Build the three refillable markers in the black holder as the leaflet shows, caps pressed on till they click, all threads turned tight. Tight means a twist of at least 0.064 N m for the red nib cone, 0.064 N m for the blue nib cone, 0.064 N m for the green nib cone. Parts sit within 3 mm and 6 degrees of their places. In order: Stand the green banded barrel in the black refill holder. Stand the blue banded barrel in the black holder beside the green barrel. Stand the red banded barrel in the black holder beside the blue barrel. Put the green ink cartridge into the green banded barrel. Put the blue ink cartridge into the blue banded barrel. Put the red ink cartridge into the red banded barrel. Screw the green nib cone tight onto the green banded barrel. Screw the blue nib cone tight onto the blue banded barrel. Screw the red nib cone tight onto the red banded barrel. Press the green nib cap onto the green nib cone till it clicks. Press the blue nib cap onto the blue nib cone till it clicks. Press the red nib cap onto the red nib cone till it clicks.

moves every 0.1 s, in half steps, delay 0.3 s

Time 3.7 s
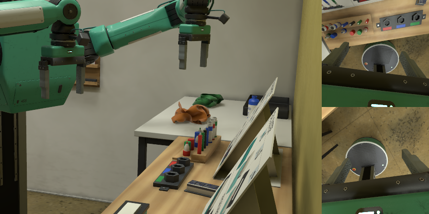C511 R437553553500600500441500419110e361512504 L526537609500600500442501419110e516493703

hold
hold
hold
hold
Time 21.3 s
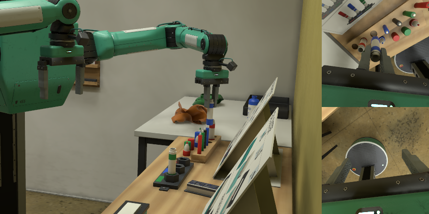C511 R437553551500600500441500419110e360512500 L545573653501600500412501452019e513516741

L460506408
L460506408
L460506408
L462508408500498500500e510492408
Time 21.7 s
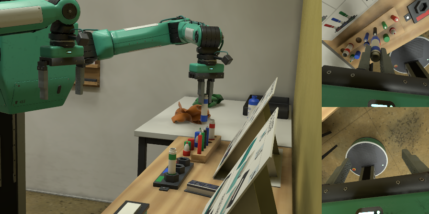C511 R437553550500600500441500419110e360512500 L538569634501600501412501452019e517511727

L462508408e506494406
L460510408e502498406
L460514410e498504408
L462518412e494508408
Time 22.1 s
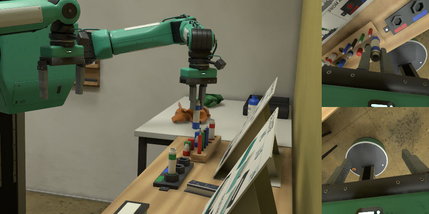C511 R437553550500600500441500419110e360512500 L530571613500600501413501452019e520509708

L464528412e490514408
L466536418498498500500e488520412
L470546434
L478554452
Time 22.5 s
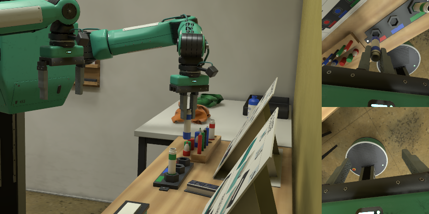C511 R437553550500600500441500419110e360512500 L522575593500600501412501452019e520509688

L488546474
L496530492
L500512500
L500502504
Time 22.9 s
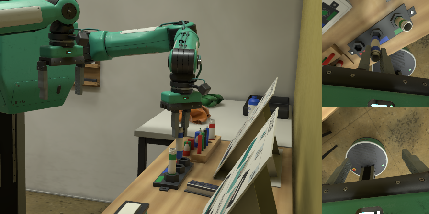C511 R437553550500600500441500419110e360512500 L516586579500600501413500451019e518515672

hold
hold
L500498502
hold
